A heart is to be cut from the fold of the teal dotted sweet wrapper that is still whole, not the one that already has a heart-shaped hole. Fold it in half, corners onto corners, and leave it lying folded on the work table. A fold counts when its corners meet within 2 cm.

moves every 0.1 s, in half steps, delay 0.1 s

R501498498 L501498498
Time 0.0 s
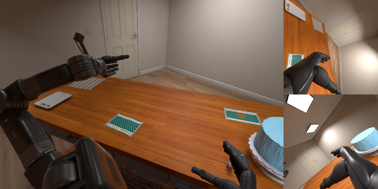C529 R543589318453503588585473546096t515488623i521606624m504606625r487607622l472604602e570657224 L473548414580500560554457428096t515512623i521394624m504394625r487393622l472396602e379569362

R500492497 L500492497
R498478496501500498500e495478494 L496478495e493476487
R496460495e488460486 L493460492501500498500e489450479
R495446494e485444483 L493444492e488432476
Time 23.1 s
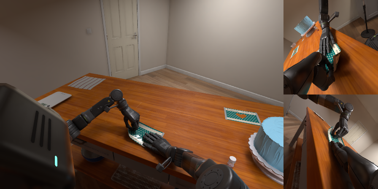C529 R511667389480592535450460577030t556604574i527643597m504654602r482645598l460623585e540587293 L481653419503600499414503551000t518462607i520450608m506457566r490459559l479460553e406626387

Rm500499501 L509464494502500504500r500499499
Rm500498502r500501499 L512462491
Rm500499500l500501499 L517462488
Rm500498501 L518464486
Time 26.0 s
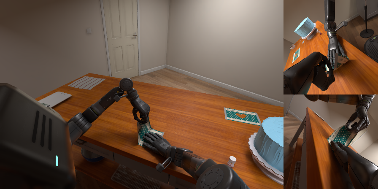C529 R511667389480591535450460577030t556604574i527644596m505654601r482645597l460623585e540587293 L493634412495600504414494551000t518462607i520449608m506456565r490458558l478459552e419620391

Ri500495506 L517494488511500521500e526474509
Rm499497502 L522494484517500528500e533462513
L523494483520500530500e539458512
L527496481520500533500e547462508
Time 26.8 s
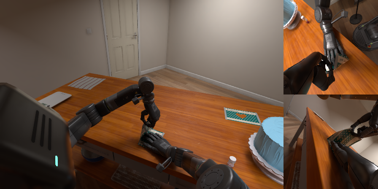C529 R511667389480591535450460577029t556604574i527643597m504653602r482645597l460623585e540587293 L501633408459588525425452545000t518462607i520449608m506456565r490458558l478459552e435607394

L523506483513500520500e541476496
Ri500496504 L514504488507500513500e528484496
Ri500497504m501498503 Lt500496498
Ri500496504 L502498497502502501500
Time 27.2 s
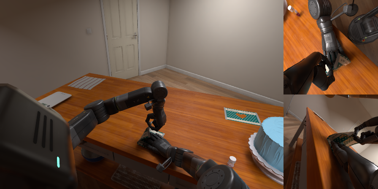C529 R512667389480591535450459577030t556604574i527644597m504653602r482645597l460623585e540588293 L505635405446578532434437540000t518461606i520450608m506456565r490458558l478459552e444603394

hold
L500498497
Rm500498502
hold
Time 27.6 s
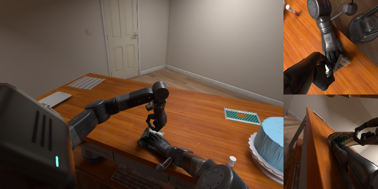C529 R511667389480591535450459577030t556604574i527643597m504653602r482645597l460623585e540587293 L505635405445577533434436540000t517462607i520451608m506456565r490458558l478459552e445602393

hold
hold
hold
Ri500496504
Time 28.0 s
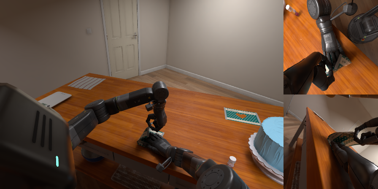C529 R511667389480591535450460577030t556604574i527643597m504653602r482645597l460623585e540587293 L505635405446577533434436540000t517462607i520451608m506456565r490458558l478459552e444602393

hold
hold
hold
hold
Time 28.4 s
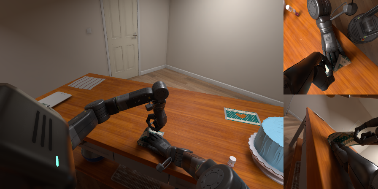C529 R511667389480591535450460577030t556604574i527643597m504653602r482645597l460623585e540587293 L505635405446577533434436540000t517462607i520451608m506456565r490458558l478459552e444602394

hold
hold
hold
Ri500496503
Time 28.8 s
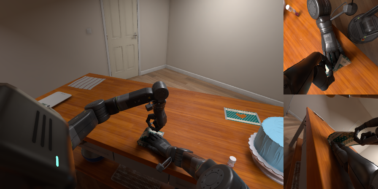C529 R511667389480591535450460577030t556604574i527643597m504653602r482645597l460623585e540587293 L505635405446577533434436540000t517462607i520451608m506456565r490458558l478459552e444602394

hold
hold
Ri500496504
Ri500497504m500498503
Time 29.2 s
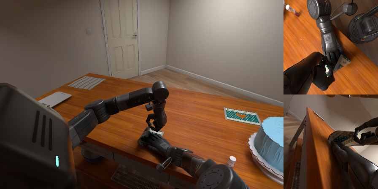C529 R511667389480591535450460577029t556604574i527643596m505653602r482645597l460623585e540587293 L505635405446577533434436540000t517462607i520451608m506456565r490458558l478459552e444602394

hold
Ri500496505
Ri500497504
Ri500497504
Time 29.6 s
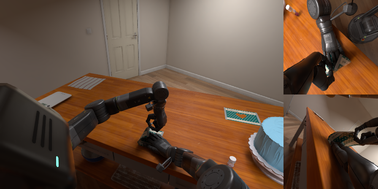C529 R511667389480591535450460577030t556604574i527643597m505654602r482645597l460623585e540587293 L505635405446577533434436540000t517462607i520451608m506456565r490458558l478459552e444602393

hold
hold
hold
hold
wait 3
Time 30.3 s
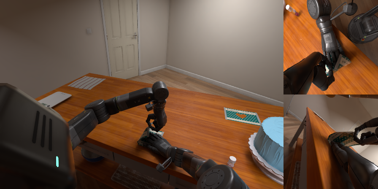C529 R511667389480591535450459576030t556604574i527643597m504654602r482645597l460623585e540588293 L505635405446577533434436540000t517462607i520451608m506456565r490458558l478459552e444602394

hold
hold
Rm500497502
hold
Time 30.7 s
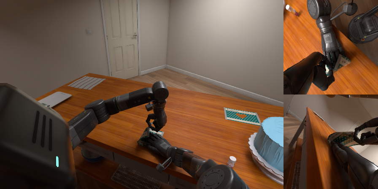C529 R511667389480591535450459576030t556604574i527643597m504654602r482645597l460623585e540588293 L505635405446577533434436540000t517462607i520451608m506456565r490458558l478459552e444602394

R500500497i500497503
R501496496e500498500
R505492494e506498495
R509488492e508494493
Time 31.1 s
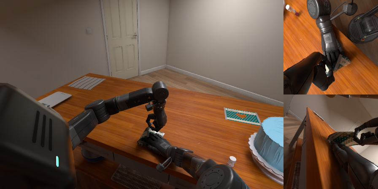C529 R511667389480592535450460577029t556604574i527643598m504652602r482645597l460623585e540587293 L505635405446577533434436540000t517462607i520451608m506456565r490458558l478459552e444602394

R517486488i500499502e508488493
R518486486i500501500m500501500e513492490
R517492485i500502498m500502499e514498488
R513494490i500502497m500502498e510504493
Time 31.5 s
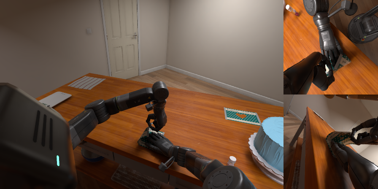C529 R514665387481592534450461577028t556604574i527642599m504651604r482645597l460623585e543586290 L505635405446577533434436540000t517462607i520451608m506456565r490458558l478459552e444602394

Ri500500499
R501498496i500499500
Ri500499500
Ri500504495
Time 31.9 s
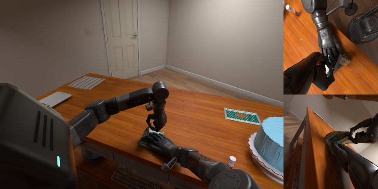C529 R516665386480592534450461577028t556604574i526640602m504653602r482645597l460623585e545586289 L505635405446577533434436540000t517462607i520451608m506456565r490458558l478459552e444602394

hold
hold
hold
hold
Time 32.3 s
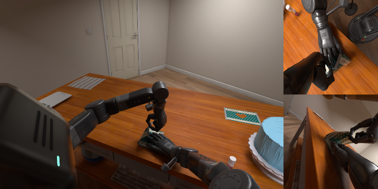C529 R516665386480592534450461577028t556604574i526640601m504653602r482645597l460623585e545586289 L505635405446577533434436540000t517462607i520451608m506456565r490458558l478459552e444602394

Ri500499500
Ri501503497
hold
hold
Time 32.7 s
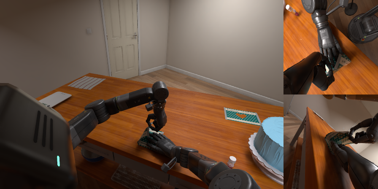C529 R516665386480592534450461577028t556604574i526639602m504653602r482645597l460623585e545586289 L505635405446577533434436540000t517462607i520451608m506456565r490458558l478459552e444602394

Ri500500499
Ri500500499
Ri500500499
R501496496i500503496
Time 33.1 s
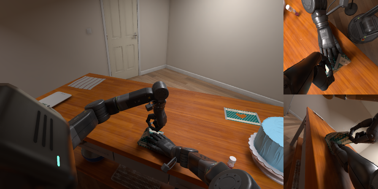C529 R516665386480592534450461577028t556604574i527640601m504653602r482645597l460623585e545586289 L505635405446577533434436540000t517462607i520451608m506456565r490458558l478459552e444602394

R504492495
R510488493
R522484484e518496483
R538484474e532498469
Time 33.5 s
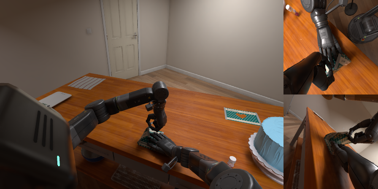C529 R517664386481592534450461577028t556604574i526640601m504653602r482645597l460623585e545585288 L505635405446577533434436540000t517462607i520451608m506456565r490458558l478459552e444602394

R558486461e542500459
R569490452e540496458
R575490444e541492453
R573490440 L500498497
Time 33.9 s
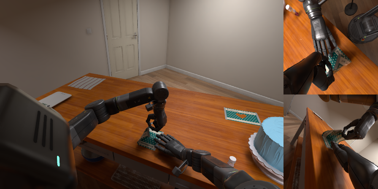C529 R528661379481592534450461577028t556604574i526640601m504653602r482645597l460623585e553585280 L505635405445577533434436540000t517462607i520451608m506456565r490458558l478459552e444602394

R574492436 L504500495502500501500
R569492439 L509502492503500502500e511488499
R555494451 L515508487502500504500e515486497
R536496467 L519512485504500505500e519488495
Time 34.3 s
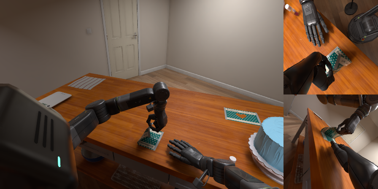C529 R543660367481592535450461577028t556604574i526640601m504653602r482645597l460623585e561582269 L506635404445576534435435540000t517462607i520451608m506456565r490458558l478459552e445602393

R515498484 L522518484e522490494
L521522486503500502500e524488495
L519526485
L517524485502500501500
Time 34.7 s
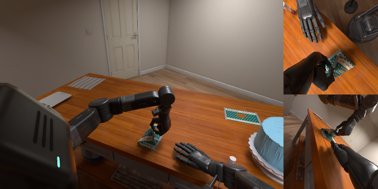C529 R548660363480592534450461577028t556604574i526640601m504653602r482645597l460623585e563581266 L511639402443574535437433538000t517462607i520451608m506456565r490458558l478459552e449599392

L513520490
L509512492
hold
hold
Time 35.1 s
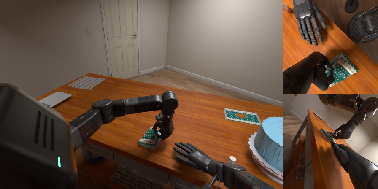C529 R548660363480592534450461577028t556604574i526640601m504653602r482645597l460623585e563581266 L513644400442573535437432538000t517462607i520451608m506456565r490458558l478459552e452601391

hold
R500498497
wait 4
L501496496t501502499i499496499m500500503r500501502l501500502
L502494494t500510501i497484501m500501507r500501504l501502503
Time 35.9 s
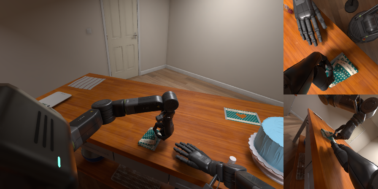C529 R548660363480592534450461577028t556604574i526641601m504653602r482645597l460623585e563581266 L514644400442573536437432538000t517462607i520451608m506456565r490458558l478459552e452601391

Ri500499500 L505494494t500514501i497479501m500501509r500503505l500501504
Ri500503496 L506494492t500513500m500500506l500501503
L509492492t500508500r500501503
L514490488t500504499i500497499m500500501l500500502
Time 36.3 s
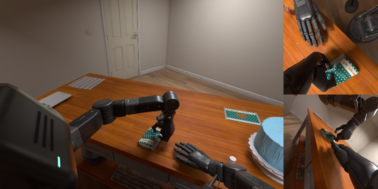C529 R548660363480592534450461577027t556604574i526639603m504653602r482645597l460623585e563581266 L514644399442573535437432538015t517474607i517431608m506457573r490461563l479460556e453600391

L518486486l500500502
L521482486r500499501
L519474485r500499501l500500501
Ri500499500 L515464487r500499501l500500501
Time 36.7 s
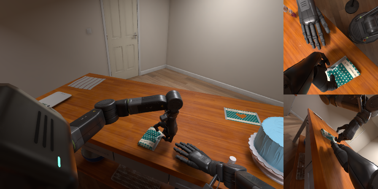C529 R548660363480592534450461577028t556604574i526641601m504653602r482645597l460623585e563581266 L518641397442573535437432538020t517478606i517429607m506457574r491461564l479460558e456599390

Ri501503496 L511458489r499500501e516472495
L509462492e511470496
L504474495r500500501e510476497
Le506484499
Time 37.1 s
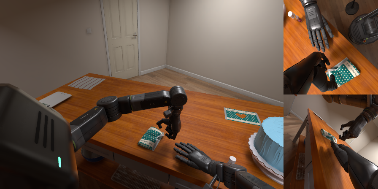C529 R548660363480592534450461577028t556604574i526640601m504653602r482645597l460623585e563581266 L521634395442573536437432538020t517478606i517428607m506457574r490460566l478460559e460594389

Ri500499500 L500494497
Ri500503496
hold
hold
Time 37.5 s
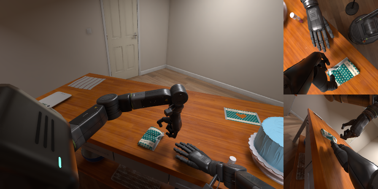C529 R548660363480592534450461577027t556604574i526639603m504653602r482645597l460623585e563581266 L521633395442573536437432538020t517478606i517428607m506457574r490460566l478460559e460592389

L492486501
L481474508e487472507
Ri500499500 L469454517e469452511
R497496498i500503496 L459444524500500497500e456452514
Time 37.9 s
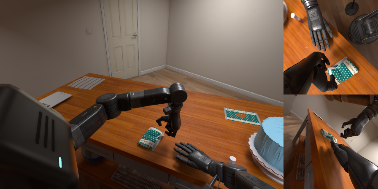C529 R548660363480592534450461577028t556604574i526641600m504653602r482645597l460623585e563581266 L520631396442573536437432538020t517478606i517428607m506457574r490460566l478460559e458590389

R493494502 L455452529498502486500
R487490507 L456472534497502478500
R477482520 L459488537497504470500
R465478529i500499500 L460496540497504465500
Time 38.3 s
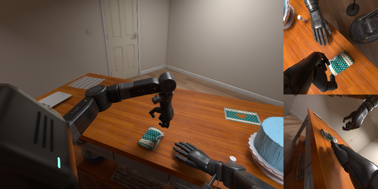C529 R547659363480592534450461577028t556604574i526641601m504653602r482645597l460623585e562581267 L512622401447577536433436539020t517478606i517428607m506457574r490460566l478460559e446584394

R455480536i501502497 L461498538495506464500
R447484540i501503496 L461498538495506464500
R443490542 L461500538497504465500
R444494540 L461500538498504463500
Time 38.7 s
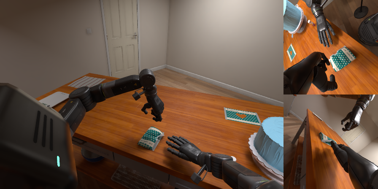C529 R538655371480592534450461577028t556604574i526640602m504653602r482645597l460623585e558579273 L504622410472590535420458544020t517478606i517428607m506457574r490460566l478460559e427588397

R450500535 L461500538498504463500
R461506528i500503496 L463500535498504466500
R477516517 L471500525498504473500
R487524510e494534511 L479498517499504482500
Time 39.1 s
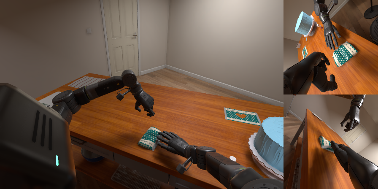C529 R528656379481592534450461577028t556604574i527640601m504653602r482645597l460623585e553580280 L497623419496594534414480546020t517478606i517428607m506457574r490460566l478460559e409592396

R498524506e499536504 L491498508500502490500
R502520504e499532504 L499498502500500497500
R503518502e498528506
R502518504e495524506
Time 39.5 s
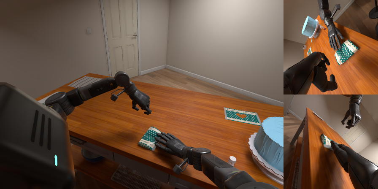C529 R527661381480592534450461577028t556604574i526641601m504653602r482645597l460623585e553587281 L495623421505594533413488548020t517478606i517428607m506457574r490460566l478460559e404593394

R503518502e495524506
R502516501e496524505 L498496496
R503514500e498522503
R501512498i500499500e498520503
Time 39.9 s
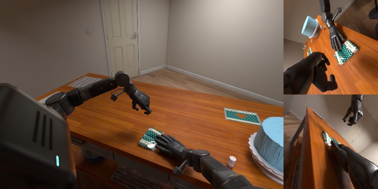C529 R527665382480592534449461577028t556604574i526641601m504653602r482645597l460623585e552591282 L495623421505594533413488548020t517478606i517428607m506457574r490460566l478460559e404593394

R501510498i501503496e497516500
R501508498i500500499e497514500
Ri500500499
R500504497i500500498
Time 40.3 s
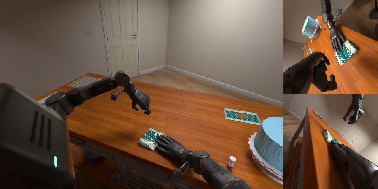C529 R527667383480592535450460577029t556604574i527643598m504654601r482645597l460623585e552595281 L495623421505594533413488548020t517478606i517428607m506457574r490460566l478460559e404593394

Ri500500497
Ri500501497m500500501
Ri500501495
Rm500498503
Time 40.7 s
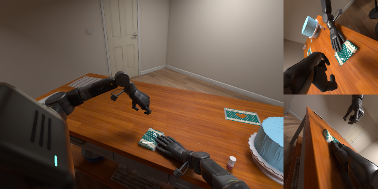C529 R527667383480592535450460577031t556604574i527644596m505655600r482645597l460623585e552595281 L495623421505594533413488548020t517478606i517428607m506457574r490460566l478460559e404593394

Ri500501500m500498502r500499501
Ri500502500
Ri500501501m500497502
Ri500498503m500497503
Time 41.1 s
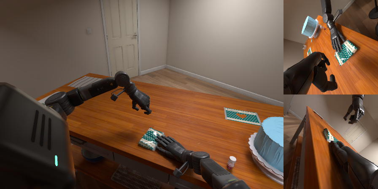C529 R527667383480592535450460577032t556604574i527646593m504655600r482645597l460623585e552595281 L495623421505594533413488548020t517478606i517428607m506457574r490460566l478460559e404593394

Rm500497504
Rm500497504
Ri500499502
hold
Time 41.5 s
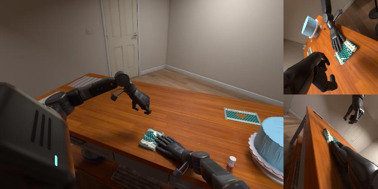C529 R527667383480592535450460577031t556604574i527644596m504654601r482645597l460623585e552595281 L495623421505594533413488548020t517478606i517428607m506457574r490460566l478460559e404593394

Rm500496504
hold
Ri499499500
hold
Ri499499501 Lt507496502i499495503m500500503
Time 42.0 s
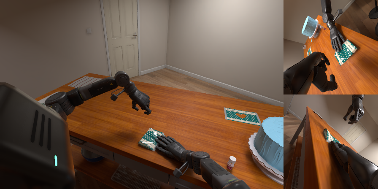C529 R527667383480592535450460577030t556604574i527644596m504654601r482645597l460623585e552595281 L495623421505594533413488548020t517478606i517428607m506457574r490460566l478460559e404593394

Lt530481503i499478510m499497521r500503508l500500502
Ri500499501 Lt546462494i503452505m497462549r497485541l499498522
Rm500496504 Lt542446479i505439488m497409537r494437552l490471543
Lt517441468i508458486m499400508r493403527l481428530
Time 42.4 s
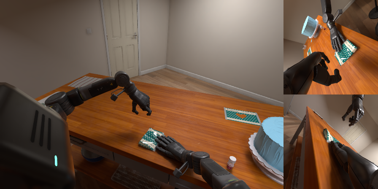C529 R527667383480592535450460577030t556604574i526644596m504654601r482645597l460623585e552595281 L495623421505594533413488548018t546462610i516405617m505452600r490462580l478462565e404593394

Ri500499501m500496505 Lt494452470i508478485m501432483r495410490l483423505
Lt493474481i506492492l487450486
Ri500499502 Lt494491492i501501501m501498498l498487492
Lt497510508i493529521m500531516r500511508l499500500
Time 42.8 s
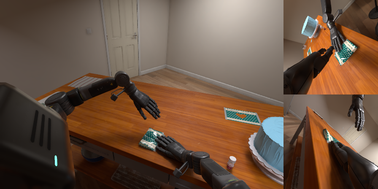C529 R527667383480592535450460577030t556604574i526644596m504654602r482645597l460623585e553595281 L495623421505594533413488548028t563399574i526360600m504353609r483359602l460384592e404593394

Lt490525515i491563530m500576511r503555521l503525513
Lt479539514i493581520m501595473r506594497l513564503
Lt467544500i498564504m502569455r507585457l517572476
Lt472534493i500533497m502528460l512550458
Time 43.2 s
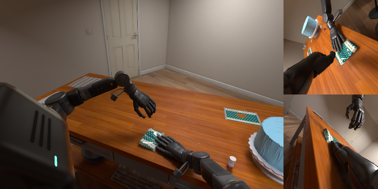C529 R527667383480592535450460577030t556604574i527644597m504653602r482645597l460623585e553595281 L495623421505594533413488548000t551421588i517416629m504429618r485413619l465412604e404593394

Lt482520493i500507498l507516466
Lt492506496i500501500m500502493
Ri501498501 Lt497502498m500500495r500500495l501500495
L503500490498500499500t499501499
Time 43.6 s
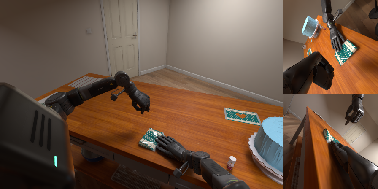C529 R527667383480591535450460576030t556604574i527644597m504653602r482645597l460623585e553595281 L495623421505594533413488548000t523455582i517450625m506457578r490460570l477462562e404593394

Rm501496504 L504506478495502494500t499501499
Ri500499501 L509514459490504490500t498501499
L511522443484506485500
L515528428481508483500
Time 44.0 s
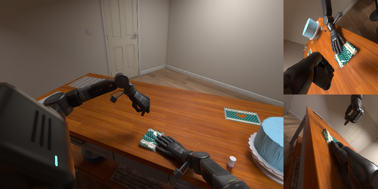C529 R527667383480591535450460577029t556604574i527643597m505653602r482645597l460623585e553595281 L496625417509595529413493549000t522455581i517452625m506457574r490460566l478462560e402593394

Rm500496504 L516530424479508481500
L517532422477508480500
L516532424479506479500
L514534435483506482500
